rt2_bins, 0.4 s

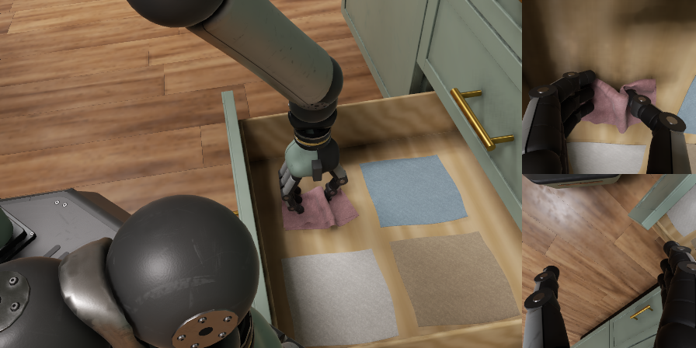R 402 79 413, 0 0 -100, 0 100 0, 126, tips 0 -75 145, 23 74 147, 0 74 147, -23 74 147. L 211 502 151, 0 1 -100, 74 67 1, 36, tips 0 28 145, 23 -25 147, 0 -26 146, -23 -27 146. Camera 526 5 863, -44 51 -74, 80 60 -7

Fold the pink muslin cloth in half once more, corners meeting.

0 128 128 128 128 128 128 0 128 128 128 128 128 128 128 128 128 128 128 128 128 128 128 128 128 128 222 128 121 128 128 134 128 128 135 128 128 135 128
